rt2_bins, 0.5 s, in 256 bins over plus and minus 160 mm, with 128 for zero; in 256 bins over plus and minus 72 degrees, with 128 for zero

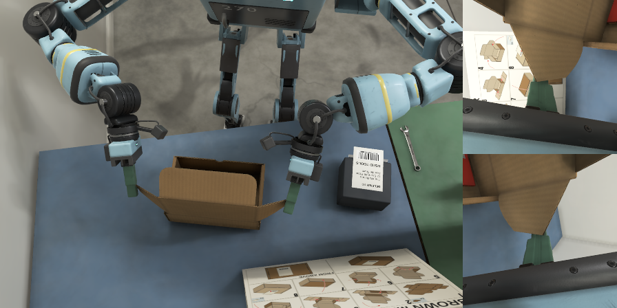R 648 -226 185, 79 19 -58, 56 13 82, 0. L 640 129 184, 81 -13 -57, -56 9 -82, 0. Base. Camera 909 62 1098, -38 -8 -92, -14 99 -3

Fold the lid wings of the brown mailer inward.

0 117 149 128 128 128 128 255 118 106 128 128 128 128 254 128 128 128
